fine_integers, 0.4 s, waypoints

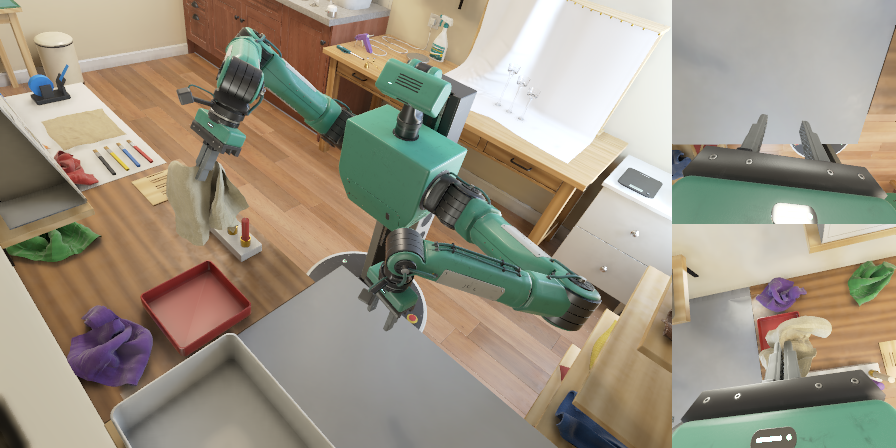R 685 -76 1185, 49 0 -87, 0 -100 0, 2. L 502 333 973, 1 0 -100, -17 -99 0, 48. Base. Camera 1029 573 1727, -58 -46 -67, -71 69 14
68528,-7646,118535,-30369,-38,-7998,205,50233,33261,97275,31280,-2654,96,4807,0,0,0

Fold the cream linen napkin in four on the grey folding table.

68554,-7592,118521,-30371,-55,-7996,0,50248,33279,97254,31280,-2655,94,4807,-193,1742,-8
